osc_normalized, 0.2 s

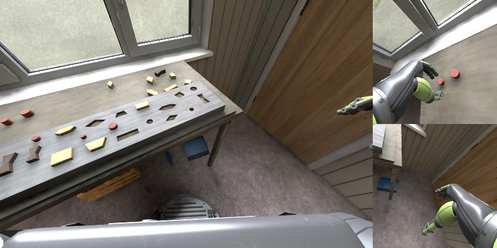R 278 -469 161, 1 0 -100, 99 -16 1, 96, tips 15 -12 123, 21 106 124, 4 106 125, -13 107 122, -28 104 102. L 444 699 106, -1 -1 -100, -70 -71 1, 42, tips 15 -19 125, 24 -76 126, 7 -76 125, -10 -40 66, -22 -39 60. Base. Head -2 51. Camera 95 -2 424, 63 -3 -78, -4 -100 0

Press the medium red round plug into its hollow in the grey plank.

[0.003, 0.002, 0.000, 0.000, 0.000, 0.000, -1.00, 0.000, 0.000, 0.000, 0.000, 0.000, 0.000, 0.000, 0.000, 0.000, 0.000, 0.000, 0.000, 0.000, 0.000, 0.000, 0.047, 0.154, -0.091, -0.003, 0.004, 0.027, 0.12, 0.000, 0.000, 0.000, 0.000, 0.000, 0.000, 0.000, 0.000, 0.000, 0.000, 0.000, 0.000, 0.000, 0.000, 0.000, 0.000, 0.000, 0.000, 0.000, 0.000]
